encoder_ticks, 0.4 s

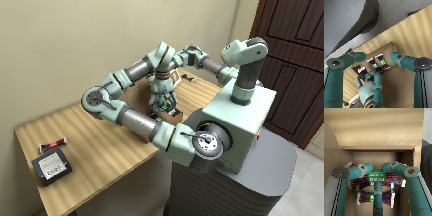R joints 97 20 -97 108 -130 131 82, 420 -122 96, -8 -35 -93, -75 64 -18, 29, tips 0 -21 145, 17 7 144, -25 14 147. L joints 100 18 -62 124 -118 141 136, 315 60 256, 0 0 -100, 21 98 0, 54, tips 0 35 146, 30 -18 146, -30 -17 146. Torso joints 285. Base. Camera -79 595 773, 47 -63 -62, -80 -60 1
3151,2277,939,3280,573,3538,2982,29,0,-21,145,17,7,144,-25,14,147,3191,2257,1347,3460,710,3654,3599,54,0,35,146,30,-18,146,-30,-17,146,285,0,0,2048

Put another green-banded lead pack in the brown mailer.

3077,2294,904,3274,522,3479,3005,14,0,-17,143,11,9,142,-14,5,142,3191,2257,1348,3461,710,3654,3599,54,0,36,146,30,-18,146,-30,-18,146,285,0,0,2048
